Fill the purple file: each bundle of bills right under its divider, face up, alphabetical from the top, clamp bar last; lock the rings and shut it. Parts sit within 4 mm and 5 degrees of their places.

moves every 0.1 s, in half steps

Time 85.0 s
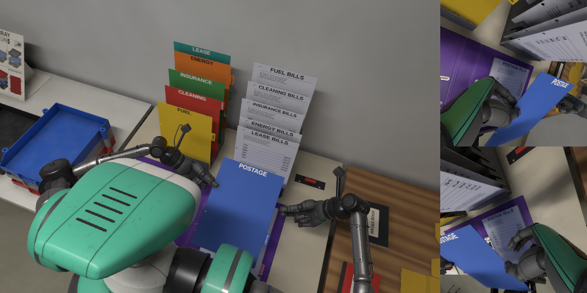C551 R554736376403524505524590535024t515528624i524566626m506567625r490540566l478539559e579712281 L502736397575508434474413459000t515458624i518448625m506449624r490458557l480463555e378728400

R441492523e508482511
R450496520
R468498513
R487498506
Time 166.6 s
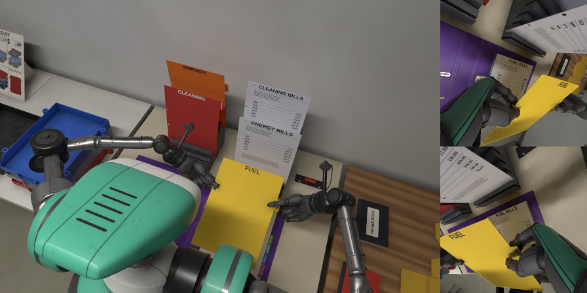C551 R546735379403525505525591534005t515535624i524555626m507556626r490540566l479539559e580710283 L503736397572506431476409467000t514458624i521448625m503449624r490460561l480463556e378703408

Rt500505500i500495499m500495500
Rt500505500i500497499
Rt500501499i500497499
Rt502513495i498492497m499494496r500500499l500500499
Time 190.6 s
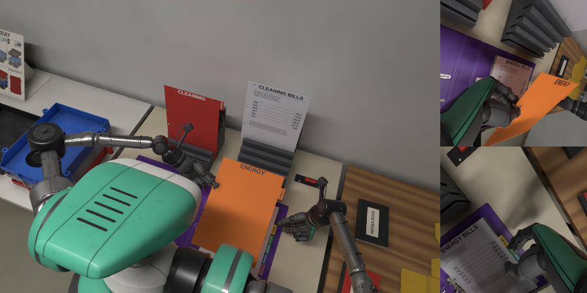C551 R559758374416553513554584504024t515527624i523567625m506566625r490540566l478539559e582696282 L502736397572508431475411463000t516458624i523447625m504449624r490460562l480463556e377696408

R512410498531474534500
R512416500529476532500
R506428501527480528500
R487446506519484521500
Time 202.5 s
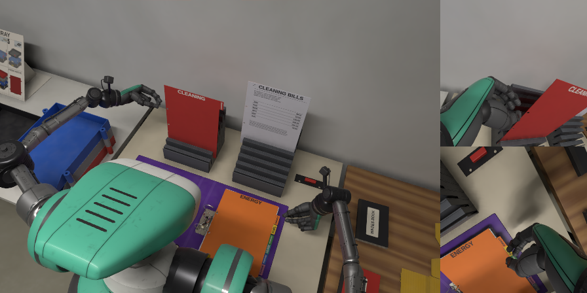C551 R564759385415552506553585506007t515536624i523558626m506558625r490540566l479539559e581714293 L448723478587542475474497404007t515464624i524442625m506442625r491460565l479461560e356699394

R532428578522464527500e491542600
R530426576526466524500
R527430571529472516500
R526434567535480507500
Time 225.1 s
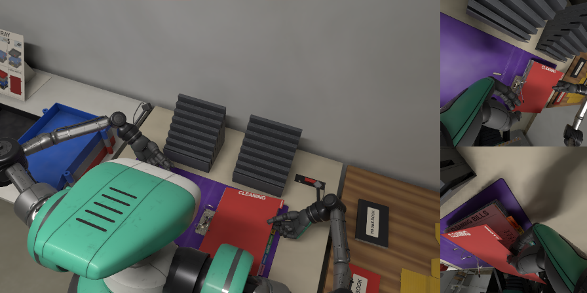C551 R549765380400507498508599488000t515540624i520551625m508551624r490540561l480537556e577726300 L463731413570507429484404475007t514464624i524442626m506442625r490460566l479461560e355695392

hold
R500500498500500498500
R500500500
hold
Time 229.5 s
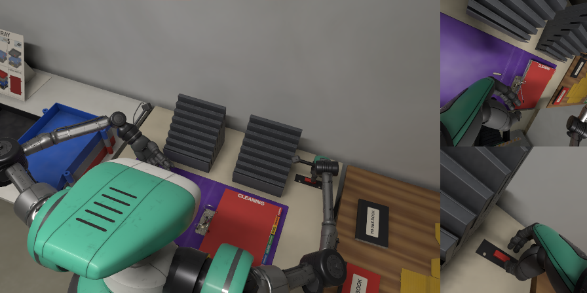C551 R596771433499600501536500593022t515528624i524565626m506566625r490540566l479539559e573725326 L463731413570507429484404475007t514465624i524442626m506442625r490460566l479461560e355695392

hold
R496512503
R494524503
R494532503
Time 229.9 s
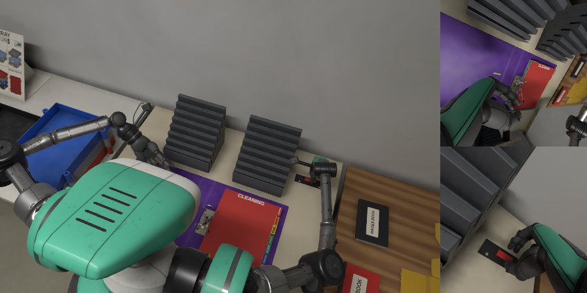C551 R596774433499600500536500593022t515528624i524565626m506566625r490540566l479539559e573726326 L463731413570507429484404475007t514465624i524442626m506442625r490460566l479461560e355695392

R498530500
R498528500
R500522500
R500512500
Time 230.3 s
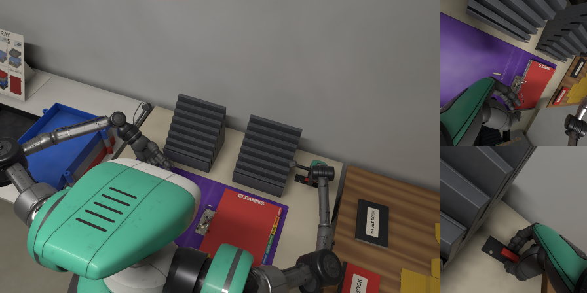C551 R596779433499600501536500593022t515528624i524565626m506565625r490540566l479539559e572728326 L463731413570507429484404475007t514465624i524442626m506442625r490460566l479461560e355695392

hold
R500502498
hold
Rt500503500i500496500m500498501
Rt500505500i500494500m500496500
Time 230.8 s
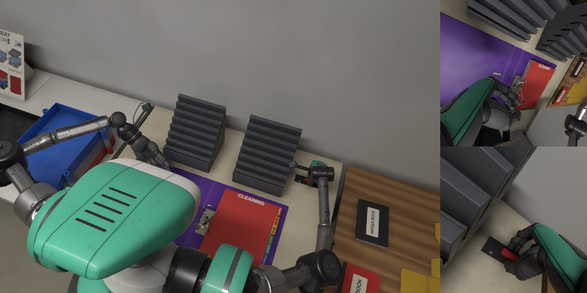C551 R596779433499600501536499593020t515530624i524564626m506564625r490540566l479539559e572728326 L463731413570507429484404475007t514465624i524442626m506442625r490460566l479461560e355695392

Ri500494500m500496500
Rt500505500i500499499m500495500
Rt500499500m500495500
Rt500499500m500495500
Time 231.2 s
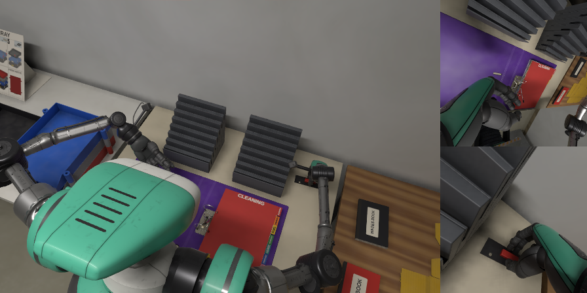C551 R596779433499600501536500593014t515532625i524562625m506560625r490540566l479539559e572728326 L463731413570507429484404475007t514465624i524442626m506442625r490460566l479461560e355695392

R500504500t501504499i500497499m500499499
Rt501513497i499494499m500497498r500500498l500500499
Rt502520493i499491497m500494496r500500497l501500497
Rt502520493i499492498m499491496
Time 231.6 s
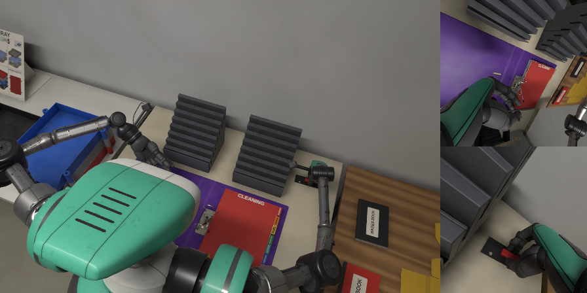C551 R595779433499600501536500593009t515535624i524559625m507560625r490540563l479539557e572728326 L463731413570507429484404475007t514465624i524442626m506442625r490460566l479461560e355695392

Rt502517494m499492497r500500497
Rt501516494m499491496r500500497l500500498
Rt502518494i498491497l500500498
Rr500500497l500500498
Rl500501498
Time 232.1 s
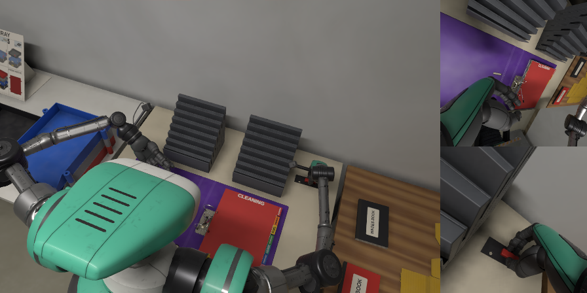C551 R595779433499600501536500593009t515535624i523559625m506559625r491540560l479540554e571728326 L463731413570507429484404475007t514465624i524442626m506442625r490460566l479461560e355695392

Rr500501498l502498500
Rt501515495l502499501
hold
Rl501499501
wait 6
R500486498
R499470496
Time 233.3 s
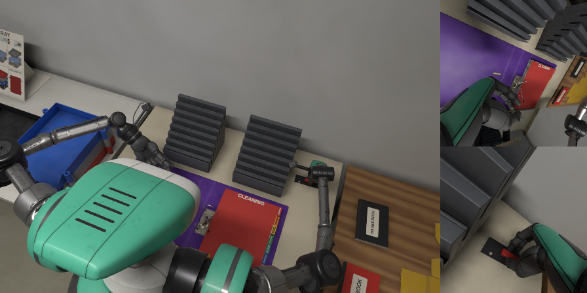C551 R595779433499600500536500593009t515535624i523559625m506559625r491541559l480537555e572728326 L463731413570507429484404475007t514465624i524442626m506442625r490460566l479461560e355695392

R497458482500506500500e519482477
R493462465500512500500
R489472441500520500500
R487482427500526500500
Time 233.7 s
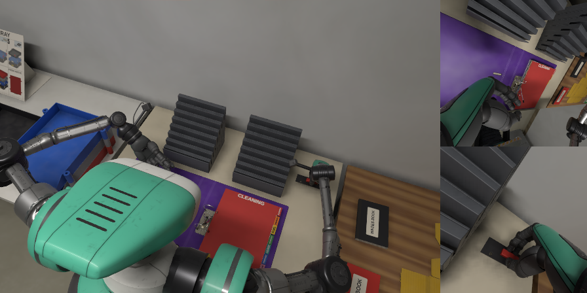C551 R594772426499600501543500590009t515535624i523558625m506559625r491541559l480537555e576725319 L463731413570507429484404475007t514465624i524442626m506442625r490460566l479461560e355695392

R486488419500528500500
R484492421500530500500
R485498427498534500500
R488504435498538500500
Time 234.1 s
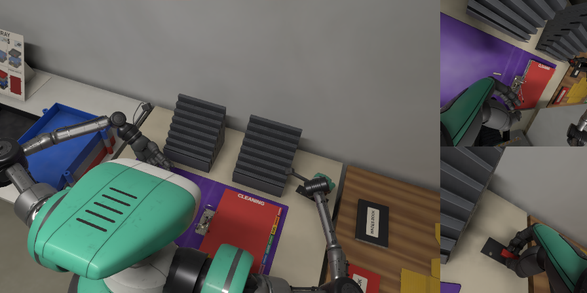C551 R591770410500600501561499579009t515535624i523558625m506559625r491541559l480537555e579722304 L463731413570507429484404475007t514465624i524442626m506442625r490460566l479461560e355695392

R489508443498542500500
R490512449500544500500
R491514453500546500500
R493516455498544500500
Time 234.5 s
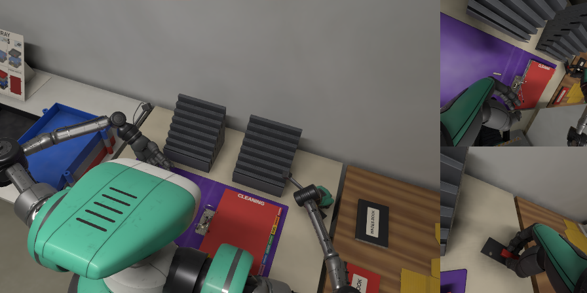C551 R589772400500600501582499557009t515535624i523558625m506559625r491541559l480537555e580721299 L463731413570507429484404475007t514465624i524442626m506442625r490460566l479461560e355695392

R494520462498536500500
R496526472498526500500
R496528484500514500500
R497526494
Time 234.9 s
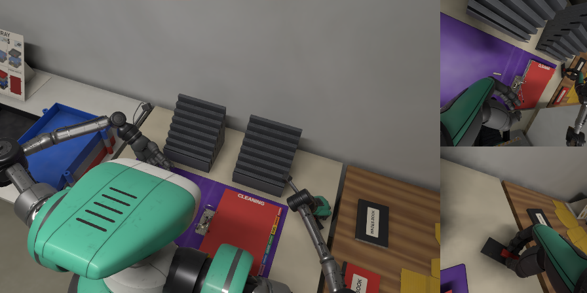C551 R589777394500600500592500539009t515535624i523558625m506559625r491541559l480537555e579723298 L463731413570507429484404475007t514465624i524442626m506442625r490460566l479461560e355695392

R500516498
hold
hold
hold
Rt501508498i499496499m500496498l500500501
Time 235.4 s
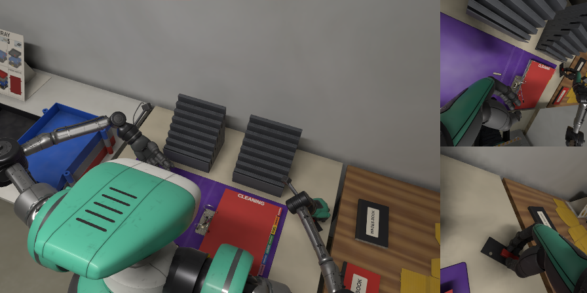C551 R588779393500600501592500539009t515535624i523558625m506559625r491541559l480537555e579723298 L463731413570507429484404475007t514465624i524442626m506442625r490460566l479461560e355695392

Rt499500500i500499500m500499500l500500501
R500500500t500499500i500501500m500501500l501500500
Rt500499500i500502500m500502500l501500500
Rt500499500i500503500m500503500
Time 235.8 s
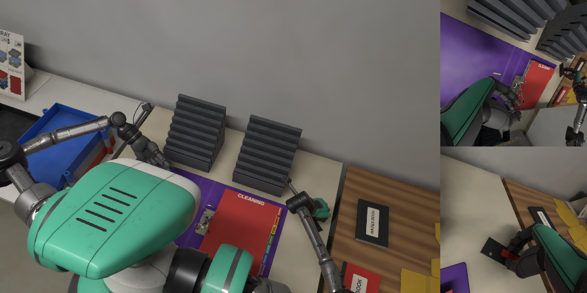C551 R589779393500600500592500539013t515533624i523560625m506561625r491541559l480537555e579723298 L463731413570507429484404475007t514465624i524442626m506442625r490460566l479461560e355695392

Rt500498500i500503500m500503500
Rt500490500i500508500m500508500r500500502l500500501
Rt501483499i500514500m500513500r500498503l499501503
Rt501476498i500518500m500517500r499499506
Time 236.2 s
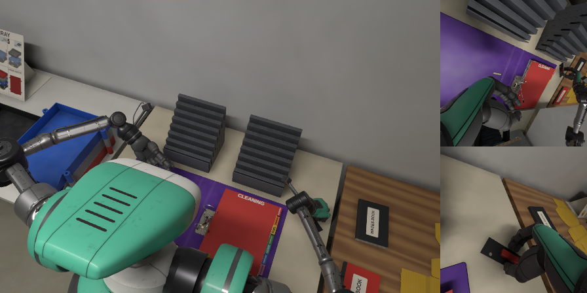C551 R589780393500600500592500539036t515521624i523571625m506572625r491540561l479538557e579723298 L463731413570507429484404475007t514465624i524442626m506442625r490460566l479461560e355695392

Rt500486499m500513500l500500501
Rt500494500l500501501
Rr500500502
R500490500t500501501r500501502
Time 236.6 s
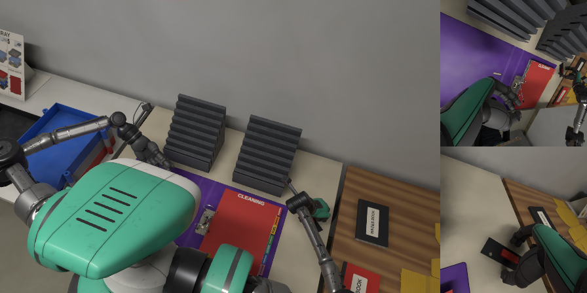C551 R588780393500600500592500539056t515511624i523581625m506582625r490540565l479539559e579723298 L463731413570507429484404475007t514465624i524442626m506442625r490460566l479461560e355695392

R500474500l500500501
R500462500500498500500
R500462500500492500500e509476495
R500474500500484500500
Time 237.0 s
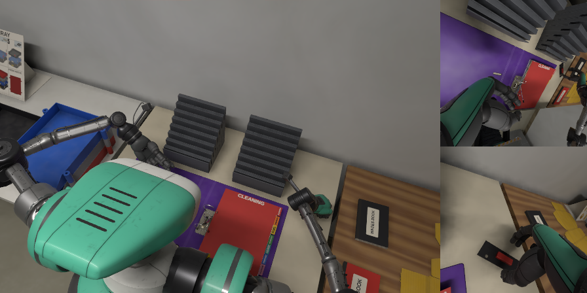C551 R589773393500600501590500543055t515511624i523581625m506582625r490540566l478539559e580721297 L463731413570507429484404475007t514465624i524442626m506442625r490460566l479461560e355695392

R500486500500474500500
R500496500498460502500
R500498500498448502500
R500498498500440500500
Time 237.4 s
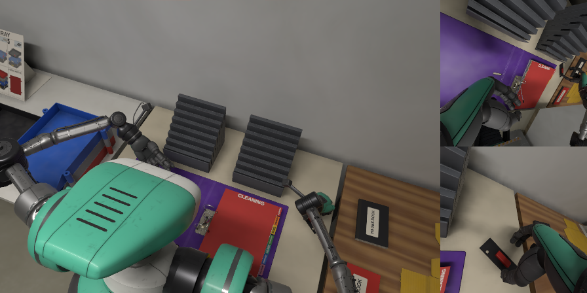C551 R588772393499600500574501567055t515511624i523581625m506582625r490540566l478539559e581715292 L463731413570507429484404475007t514465624i524442626m506442625r490460566l479461560e355695392

R500498498502434500500
R500498500500432502500
R500498500500432502500
R502498500500432502500
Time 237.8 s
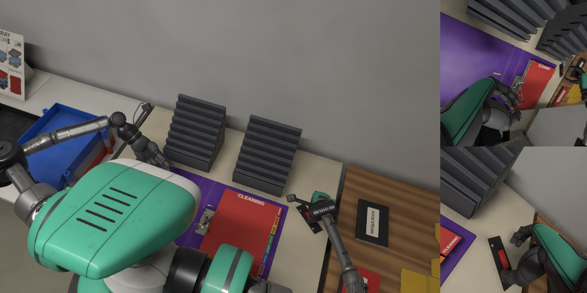C551 R588772393499600500535500594055t515511624i523581625m506582625r490540566l478539559e582707287 L463731413570507429484404475007t514465624i524442626m506442625r490460566l479461560e355695392

R502498498500432500500
R502498500500432500500
R500498500500434500500
R498498500500438502500
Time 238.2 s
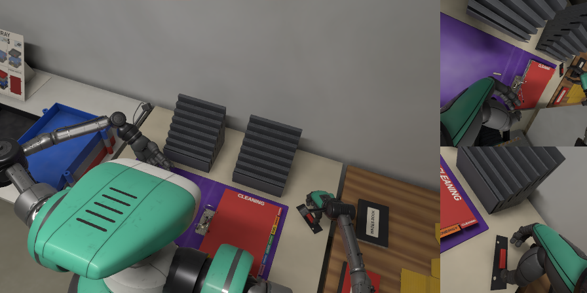C551 R589771393500600500489500599055t515511624i523581625m506582625r490540566l478539559e582706287 L463731413570507429484404475007t514465624i524442626m506442625r490460566l479461560e355695392

R498498500500446502500
R500498500500456502500
R500498498500468500500
R500498498502482500500
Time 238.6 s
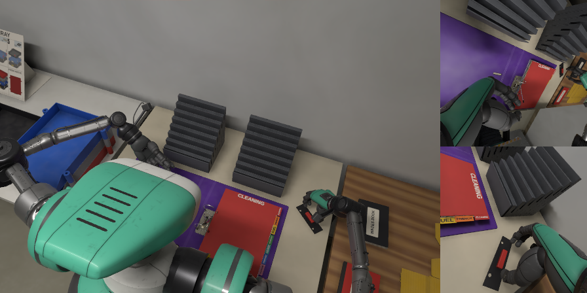C551 R589771393499600500462499593055t515511624i523581625m506582625r490540566l478539559e582711291 L463731413570507429484404475007t514465624i524442626m506442625r490460566l479461560e355695392

hold
R500500500500498500500
hold
hold
